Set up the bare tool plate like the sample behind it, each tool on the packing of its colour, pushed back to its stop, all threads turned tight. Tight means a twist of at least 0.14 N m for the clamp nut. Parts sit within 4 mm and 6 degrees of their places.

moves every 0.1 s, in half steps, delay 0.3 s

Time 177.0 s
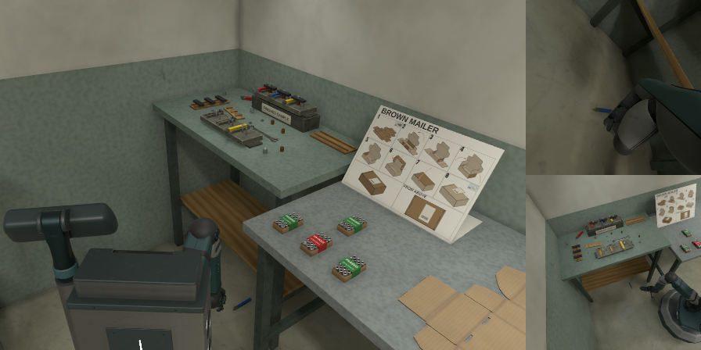C529 R474840561521597510499490600000t521544580i517547624m506543574e463704515

R543554577528514506500
R543556577528514506500
R540552573526512506500
R536546566524510505500
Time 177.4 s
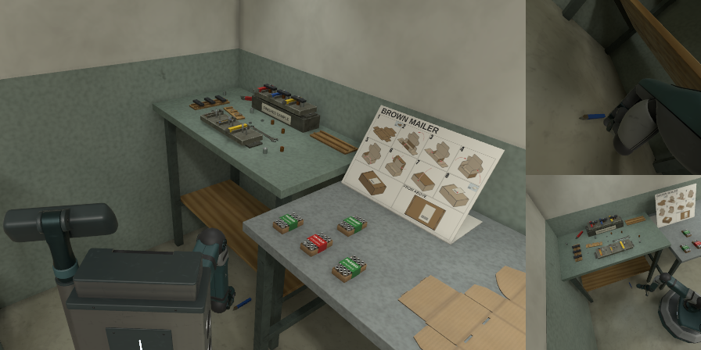C529 R482851578519595524511473596000t521544580i517547624m506543574e469721523

R531538554520508503500
R525530544516506503500
R518522531512504503500
R513514521508502502500
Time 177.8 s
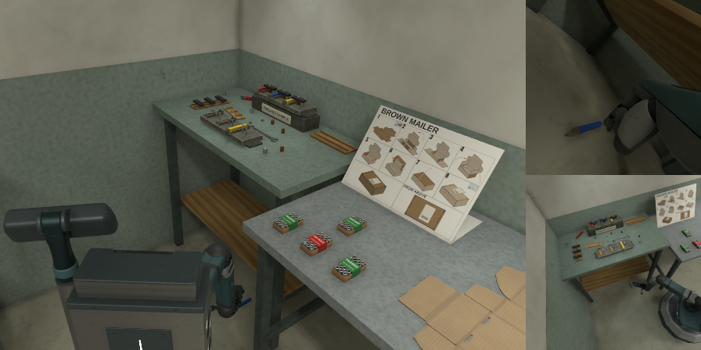C529 R491862594518590539521457588000t521544580i517547624m506543574e472741527

R505506510504502500500
R502502504
hold
hold
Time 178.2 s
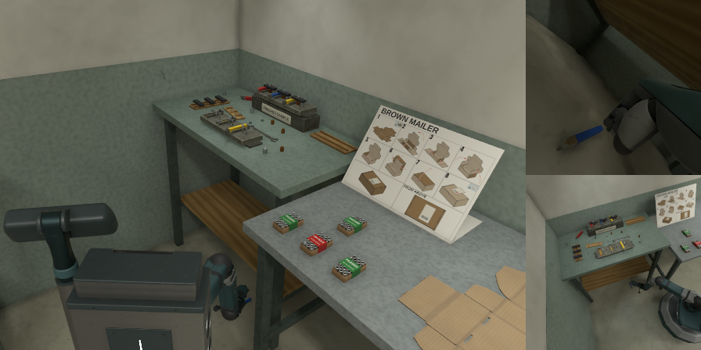C529 R495867601517587546525450583000t521544580i517547624m506543574e474751527

R498506500500500500500
R496514498
R496520498
R496522500
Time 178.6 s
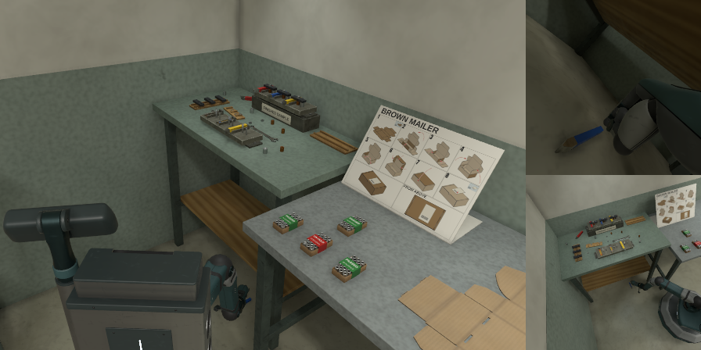C529 R495867602517586547525450583000t521544580i517547624m506543574e474752527

R496526500
R498524500500500500500
R500520498
R500514500
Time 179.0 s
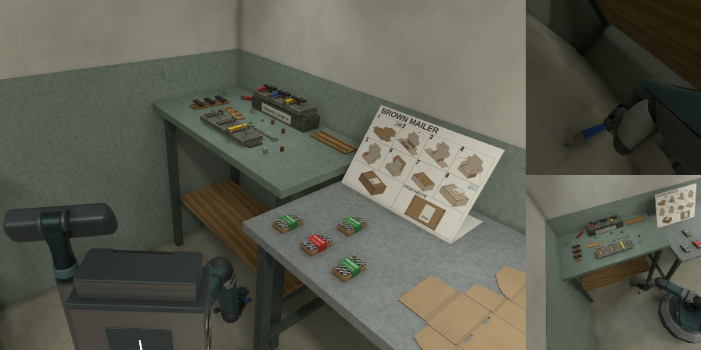C529 R494871602517587547525450583000t521544580i517547624m506543574e473756527

R500508500
hold
hold
R504502494
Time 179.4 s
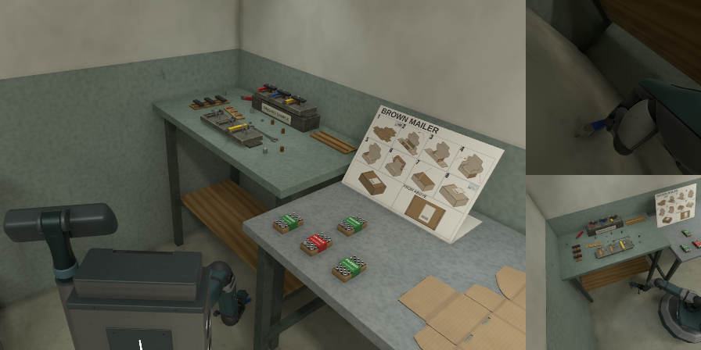C529 R494876602517587547525450583000t521544580i517547624m506543574e473760527

R509502489500502498500
R511504487
R511502487498502498500
R509498489
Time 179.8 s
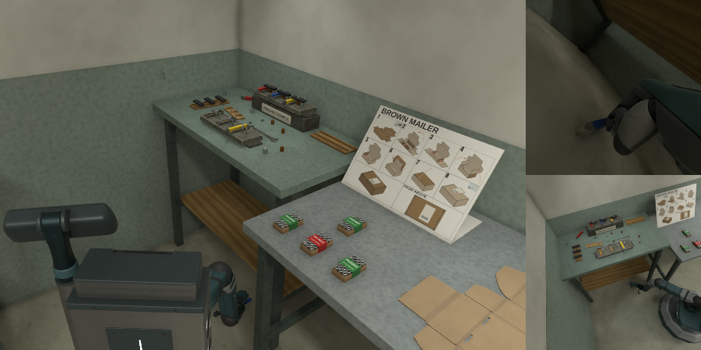C529 R495876601517586547525450583000t521544580i517547624m506543574e473760526

R506492492
R504486496
R502482498
R502482500
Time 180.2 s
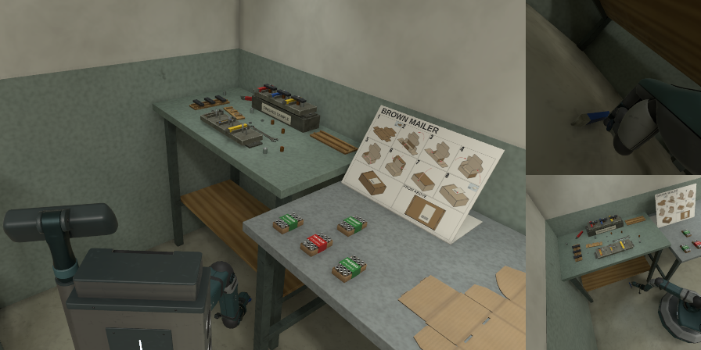C529 R496876599519587546525450583000t521544580i517547624m506543574e475760526

R502482500
R500482498
R500482500
R500484500
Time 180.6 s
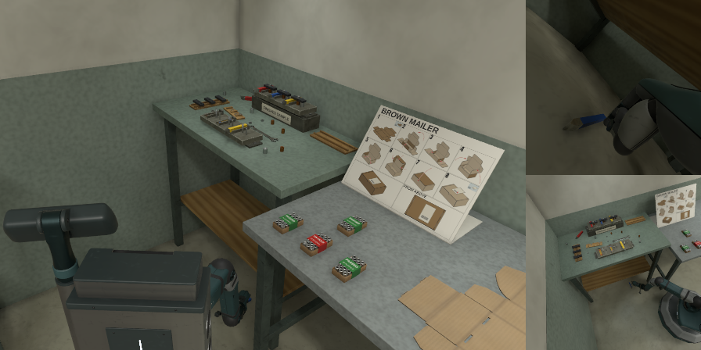C529 R497872598519586546525450583000t521544580i517547624m506543574e475756526

R502484500
R502490500500500498500
hold
hold
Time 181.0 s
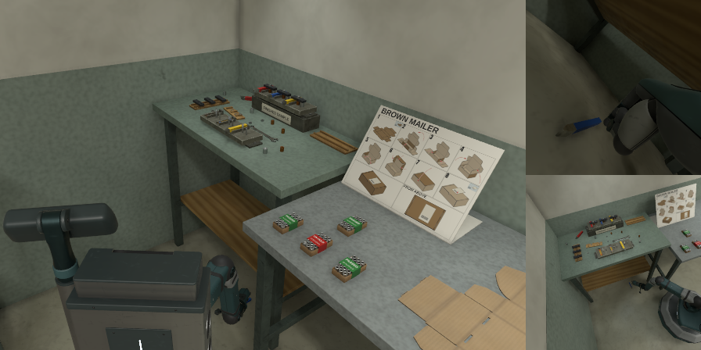C529 R497868598519586546525450583000t521544580i517547624m506543574e475752526

hold
R494506506500500502500
R489512511
R487518515500498504500
R485520517
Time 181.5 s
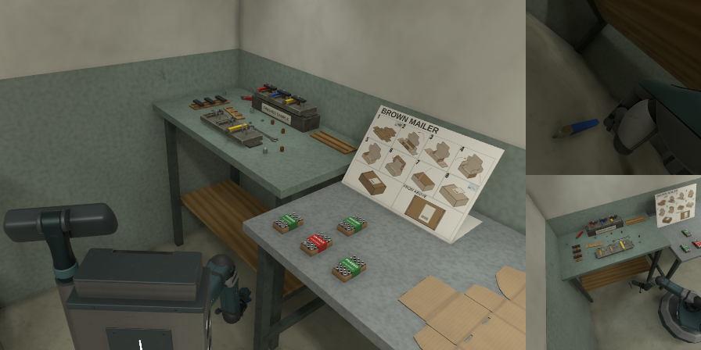C529 R497868598520586546525450583000t521544580i517547624m506543574e475751526

R489526511
R494530506
R496526502502500500500
R498520500
